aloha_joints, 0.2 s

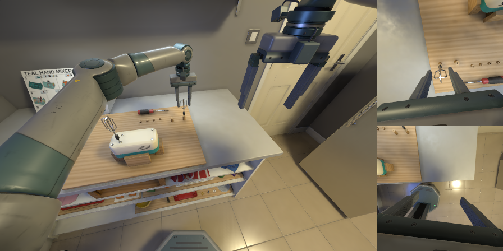R joints 127 47 -92 117 -56 101 -107, 451 -226 1193, 0 0 -100, 0 -100 0, 128. L joints 98 7 -95 56 99 -91 -119, 745 28 995, 0 0 -100, -20 98 0, 52. Torso joints 670. Base. Camera 139 -1 1400, 73 0 -69, 0 -100 0
[1.714, 0.125, -1.654, 0.983, 1.722, -1.596, -2.085, 0.40, 2.212, 0.818, -1.597, 2.042, -0.976, 1.756, -1.866, 1.00, 0.670, 0.000, 0.000, 0.000]

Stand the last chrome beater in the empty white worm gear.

[1.710, 0.128, -1.651, 0.983, 1.723, -1.592, -2.096, 0.09, 2.212, 0.818, -1.598, 2.042, -0.976, 1.756, -1.866, 1.00, 0.670, 0.000, 0.000, 0.000]
